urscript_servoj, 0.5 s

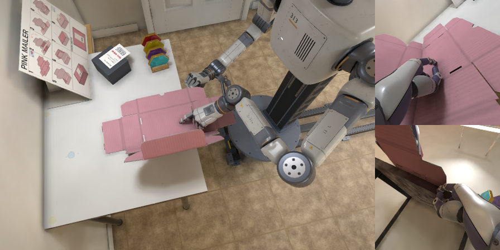R joints -25 15 -8 95 1 38 10, 439 -194 725, 89 26 -37, 36 10 93, 0, tips 32 78 94, 29 110 121, 6 40 64, -10 38 58, -22 37 55. L joints 67 22 -102 114 12 -80 93, 484 -26 791, 21 -5 -98, -96 20 -21, 0, tips 33 -78 94, 30 -117 118, 6 -40 64, -10 -37 59, -22 -37 55. Torso joints 646. Camera 717 344 1761, -18 -36 -92, -87 49 -2
servoj([-0.4376, 0.2703, -0.1378, 1.6506, 0.0217, 0.6622, 0.1727]) # right
rq_move(255) # right
set_thumb([0.032, 0.078, 0.094]) # right
set_index([0.029, 0.110, 0.121]) # right
set_middle([0.006, 0.040, 0.064]) # right
set_ring([-0.010, 0.038, 0.058]) # right
set_little([-0.022, 0.037, 0.055]) # right
servoj([1.1720, 0.3836, -1.7745, 1.9865, 0.2123, -1.3887, 1.6308]) # left
rq_move(255) # left
set_thumb([0.033, -0.078, 0.094]) # left
set_index([0.030, -0.117, 0.118]) # left
set_middle([0.006, -0.040, 0.064]) # left
set_ring([-0.010, -0.037, 0.059]) # left
set_little([-0.022, -0.037, 0.055]) # left
set_torso([0.646])

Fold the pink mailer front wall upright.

servoj([-0.4502, 0.3119, -0.1323, 1.7275, 0.0283, 0.5796, 0.1978]) # right
set_thumb([0.033, 0.078, 0.094]) # right
set_index([0.029, 0.109, 0.121]) # right
set_middle([0.006, 0.040, 0.065]) # right
servoj([1.1743, 0.3742, -1.7730, 1.9585, 0.2686, -1.3770, 1.6049]) # left
set_thumb([0.033, -0.077, 0.094]) # left
set_index([0.027, -0.092, 0.126]) # left
set_middle([0.006, -0.040, 0.065]) # left
set_ring([-0.010, -0.038, 0.059]) # left
